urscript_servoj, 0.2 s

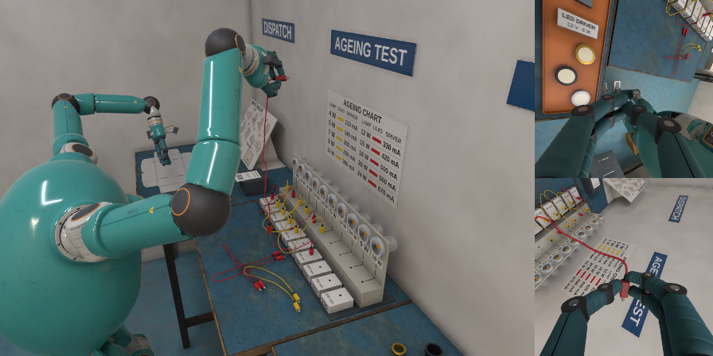R joints 119 86 -47 95 102 -71 1, 511 -215 635, 77 49 -41, 17 46 87, 5, tips 0 -10 144, 12 12 146, -12 12 147. L joints 70 113 -63 104 -41 77 -87, 360 395 230, -2 -51 -86, -3 -86 51, 0, tips 0 5 144, 12 -3 146, -12 -3 146. Torso joints 461. Base. Camera 36 -984 824, 44 78 -45, 86 -51 -3
servoj([2.0851, 1.4932, -0.8269, 1.6660, 1.7852, -1.2370, 0.0168]) # right
rq_move(244) # right
set_thumb([0.000, -0.010, 0.144]) # right
set_index([0.012, 0.012, 0.146]) # right
set_middle([-0.012, 0.012, 0.147]) # right
servoj([1.2274, 1.9737, -1.0914, 1.8212, -0.7072, 1.3523, -1.5206]) # left
rq_move(255) # left
set_thumb([0.000, 0.005, 0.144]) # left
set_index([0.012, -0.003, 0.146]) # left
set_middle([-0.012, -0.003, 0.146]) # left
set_torso([0.461])
set_base([0.000, 0.000, 0.0000])

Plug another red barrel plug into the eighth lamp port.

servoj([2.0843, 1.4950, -0.8244, 1.6649, 1.7947, -1.2444, 0.0025]) # right
rq_move(255) # right
set_thumb([0.000, -0.001, 0.140]) # right
set_index([0.012, 0.006, 0.143]) # right
set_middle([-0.012, 0.003, 0.143]) # right
rq_move(254) # left
set_thumb([0.000, 0.004, 0.144]) # left
set_index([0.012, -0.002, 0.145]) # left
set_middle([-0.012, -0.002, 0.146]) # left
